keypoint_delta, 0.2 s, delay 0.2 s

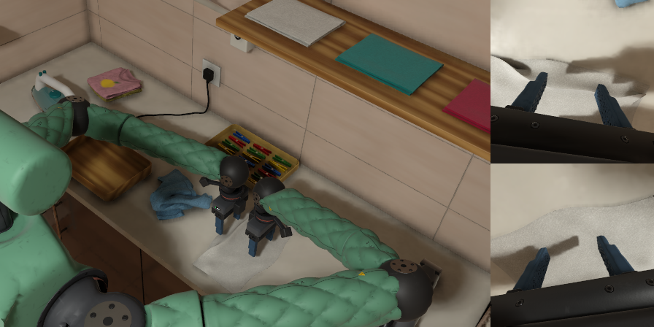R 153 1287 1053, 0 100 0, -63 -1 -78, 70. L 57 1287 1127, 0 100 0, 62 0 78, 70. Base. Camera 1340, 6 68 73, 100 -8 0

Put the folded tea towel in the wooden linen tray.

R498537500501500502501501502 L500537500500499500500499500 B500500500
